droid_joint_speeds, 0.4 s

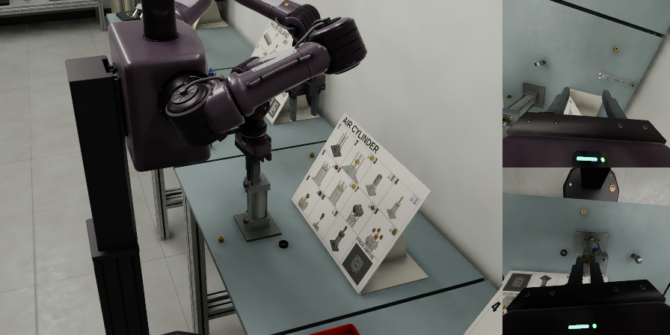R joints 115 10 -112 134 -61 6 22, 259 -23 174, 0 0 -100, -16 99 0, 12. L joints 116 38 -119 102 -73 17 72, 489 187 223, 0 0 -100, 98 17 0, 62. Torso joints 825. Base. Camera -151 -1211 966, 28 81 -52, 95 -32 0

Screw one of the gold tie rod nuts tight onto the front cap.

[-0.17, 0.07, 0.11, -0.01, -0.18, -0.08, 2.12, 1.00, 0.00, 0.00, 0.00, -0.01, 0.00, 0.00, 0.00, 0.43, 0.001, 0.000, 0.000, 0.000]
